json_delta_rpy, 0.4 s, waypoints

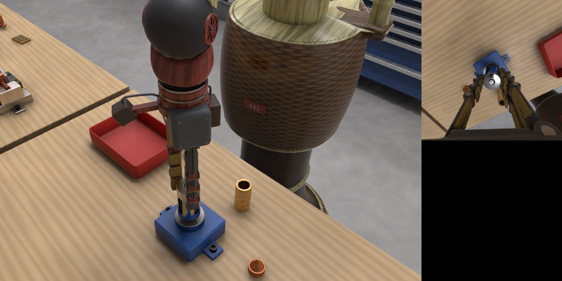R 610 94 118, 0 1 -100, -64 -77 -1, 36. Camera 950 357 591, -63 -41 -66, -55 83 1

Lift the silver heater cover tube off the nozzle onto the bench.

{"arm": {"position": {"x": 3.5, "y": -6.3, "z": 84.6}, "grip": 0.23}}
